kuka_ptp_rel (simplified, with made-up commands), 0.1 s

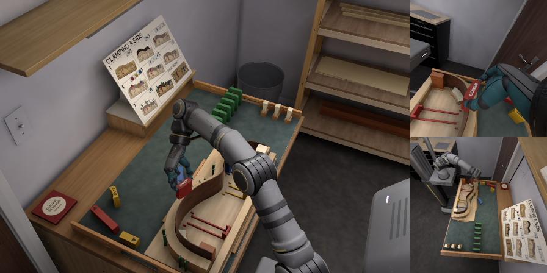R joints 33 47 6 53 30 108 -89, 459 -139 233, -40 13 -91, 32 95 0, 32, tips 13 8 105, 13 66 105, 5 38 53. Torso joints 590. Base. Camera 90 465 1105, 31 -65 -69, -90 -44 1

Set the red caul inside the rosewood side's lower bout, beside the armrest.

PTP_REL {A1 0.70, A2 -1.57, A3 -0.42, A4 2.73, A5 1.52, A6 -2.94, A7 2.12}
GRIP(16.5)
